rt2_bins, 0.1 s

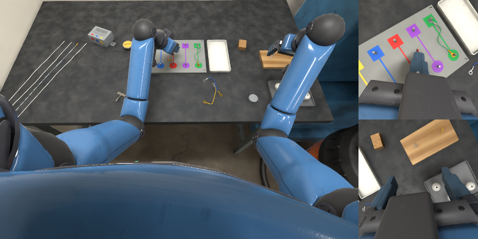R 629 -291 145, 51 -7 -86, -14 -99 0, 94. L 665 128 71, 54 -34 -77, -53 -85 0, 0. Camera 89 10 642, 39 7 -92, 17 -98 0

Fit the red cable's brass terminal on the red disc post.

0 128 128 128 128 128 128 0 128 128 128 128 128 128 255
